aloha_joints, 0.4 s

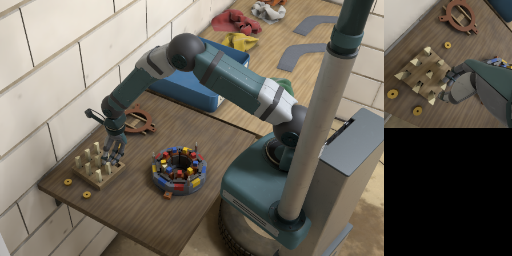R joints -22 60 84 35 104, 580 241 85, -9 60 -80, 12 -79 -60, 25, tips 15 27 124, 24 67 126, 6 67 125. Torso joints 789. Base. Camera -300 812 1214, 48 -55 -68, -72 -70 5
[-0.383, 1.054, 1.471, 0.613, 1.807, 0.26, 0.015, 0.027, 0.124, 0.024, 0.067, 0.126, 0.006, 0.067, 0.125, 0.789, 0.000, 0.000, 0.000]

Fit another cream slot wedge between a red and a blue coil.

[-0.378, 1.082, 1.458, 0.598, 1.803, 0.14, 0.015, 0.032, 0.124, 0.024, 0.060, 0.126, 0.006, 0.062, 0.125, 0.789, 0.000, 0.000, 0.001]
